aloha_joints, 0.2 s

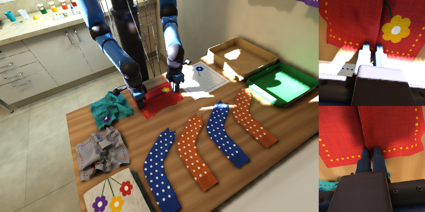R joints -8 8 80 0 -89 -85, 482 -156 13, 0 0 -100, 100 7 0, 9. L joints -22 10 78 0 -88 -65, 467 57 13, 0 0 -100, -100 -5 0, 11. Torso joints 770. Base. Camera 992 -231 601, -60 21 -77, 42 90 -8
[-0.388, 0.183, 1.354, 0.001, -1.535, -1.135, 0.12, -0.147, 0.148, 1.400, -0.001, -1.546, -1.492, 0.10, 0.770, 0.000, 0.000, 0.000]

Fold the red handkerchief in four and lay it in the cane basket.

[-0.388, 0.183, 1.350, 0.001, -1.532, -1.135, 0.12, -0.147, 0.148, 1.399, -0.001, -1.546, -1.492, 0.13, 0.770, 0.000, 0.000, 0.000]
